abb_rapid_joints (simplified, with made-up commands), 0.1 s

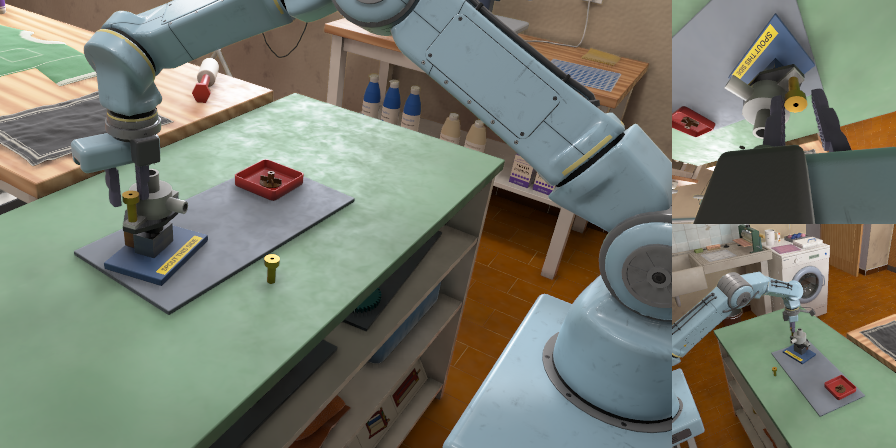R joints 0 56 23 66 -42 73 -158, 701 123 138, 1 0 -100, 31 95 0, 28. Torso joints 479. Base. Camera 72 658 586, 43 -74 -52, -84 -54 9
MoveAbsJ [0.3,56.3,23.5,65.7,-42.5,72.9,-158.2], v10, fine, tool0;
g_MoveTo 27.9;
Set_torso [479.2];
Set_base [0.0,0.0,0.0];

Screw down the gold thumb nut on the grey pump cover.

MoveAbsJ [0.2,56.3,23.3,65.7,-42.4,72.9,-157.8], v10, fine, tool0;
g_MoveTo 17.9;
Set_base [0.0,-0.2,0.0];
